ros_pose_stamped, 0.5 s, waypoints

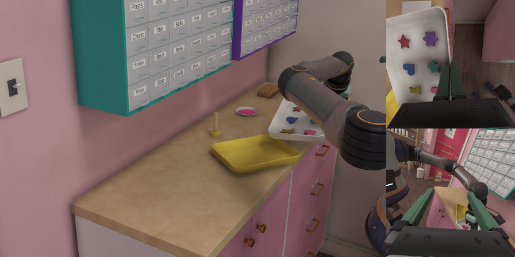R 442 -98 326, -26 96 -7, 93 27 25, 80. L 606 -13 115, 37 -17 -91, -59 -80 -9, 3. Camera -673 757 693, 89 -22 -40, -24 -97 1
right_pose: {position: {x: 0.4422, y: -0.0979, z: 0.3265}, orientation: {x: -0.370, y: -0.631, z: -0.480, w: 0.484}}
right_gripper: {position: 0.0800}
left_pose: {position: {x: 0.6061, y: -0.0132, z: 0.1147}, orientation: {x: 0.927, y: -0.312, z: 0.208, w: 0.021}}
left_gripper: {position: 0.0025}

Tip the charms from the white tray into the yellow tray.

right_pose: {position: {x: 0.4418, y: -0.0979, z: 0.3267}, orientation: {x: -0.369, y: -0.631, z: -0.480, w: 0.484}}
left_pose: {position: {x: 0.6019, y: -0.0005, z: 0.1482}, orientation: {x: 0.911, y: -0.279, z: 0.280, w: 0.116}}
left_gripper: {position: 0.0000}
